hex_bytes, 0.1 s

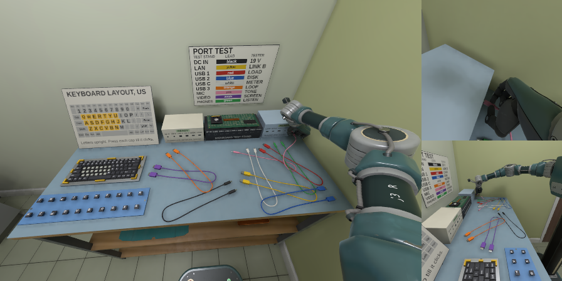R 450 528 564, 0 98 18, 100 0 2, 0, tips 18 36 106, 19 54 108, 6 45 63, -11 43 55, -22 42 50. Base. Head -4 45. Camera 568, 0 71 70, 100 0 0

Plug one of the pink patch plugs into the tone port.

800800800800800800FE6800800800800800800800800800800800800800800800800800800800800
